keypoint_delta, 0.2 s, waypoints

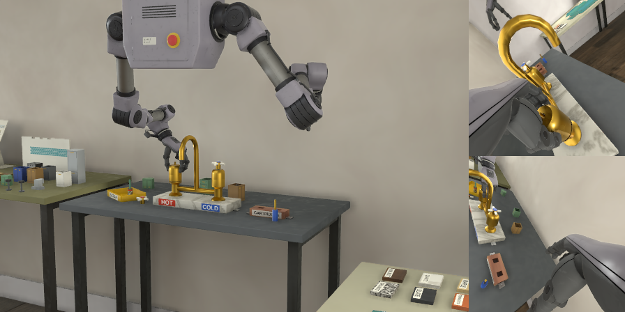R 260 203 2188, 0 100 0, -11 0 99, 96, tips 15 -12 123, 26 105 124, 5 106 125, -16 106 122, -40 102 103. L -249 411 2479, 0 100 0, -88 0 48, 47, tips 17 -14 124, 23 -77 125, 5 -77 125, -12 -43 56, -28 -40 51. Base. Camera 561, 0 14 99, 100 0 0

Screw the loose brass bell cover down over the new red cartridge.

R500499500t500500500 L501500501511500494489500506t500501500i500499500m500499500r500500500l500501501 B500500500
